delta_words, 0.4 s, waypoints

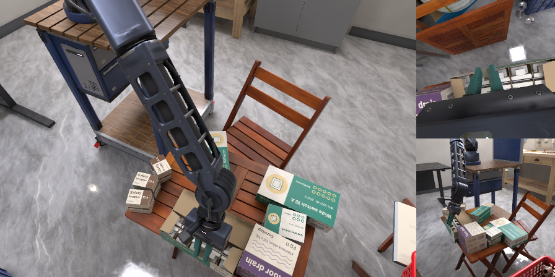R -15 716 161, -16 90 -41, -88 6 48, 17. Camera 1331, 0 79 61, 100 0 0

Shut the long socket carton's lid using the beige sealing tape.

R up 1 near 2 tipnear 2 tipleft 1 close 17
